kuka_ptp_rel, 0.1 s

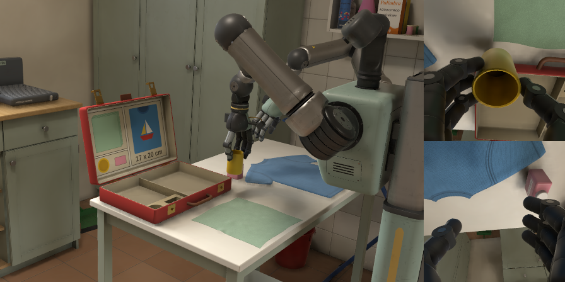R joints 137 51 -123 131 -72 5 83, 486 -252 173, 34 -3 -94, 11 99 1, 73, tips 0 -49 145, 23 42 147, 0 42 147, -23 42 147. L joints 132 9 -119 110 -56 32 96, 454 6 156, 1 -1 -100, 7 100 0, 48, tips 0 36 145, 23 -20 147, 0 -30 147, -23 -21 147. Torso joints 616. Base. Camera -326 1386 662, 52 -81 -28, -83 -55 6

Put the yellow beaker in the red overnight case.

R: PTP_REL {A1 -0.66, A2 -1.23, A3 -0.02, A4 -0.63, A5 0.69, A6 -0.07, A7 0.88}
R: GRIP(70.1)
R: SET_thumb({thumb_x 0.0, thumb_y -1.6, thumb_z -0.3})
L: PTP_REL {A1 0.46, A2 2.03, A3 -1.29, A4 0.55, A5 -0.23, A6 -0.08, A7 -2.08}
L: GRIP(33.3)
